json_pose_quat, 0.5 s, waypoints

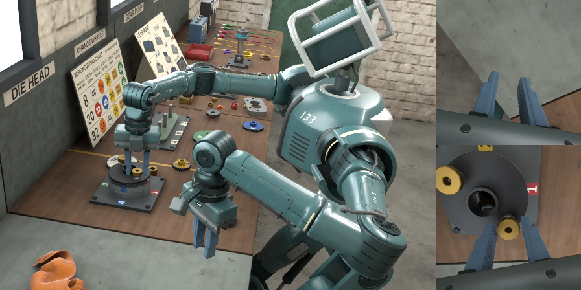R 531 -4 93, 0 1 -100, -100 9 0, 32. L 394 371 151, 1 1 -100, 52 -85 -1, 25. Base. Camera 511 1096 760, -15 -87 -47, -99 12 9
{"right": {"position": [0.531, -0.004, 0.093], "rotation": [0.001, -0.676, 0.737, 0.003], "gripper": 0.032}, "left": {"position": [0.394, 0.371, 0.151], "rotation": [0.004, -0.963, -0.271, -0.005], "gripper": 0.025}, "base": [0.000, 0.000, 0.000]}

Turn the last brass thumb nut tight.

{"right": {"position": [0.531, -0.003, 0.094], "rotation": [0.004, -0.964, 0.266, 0.002]}}
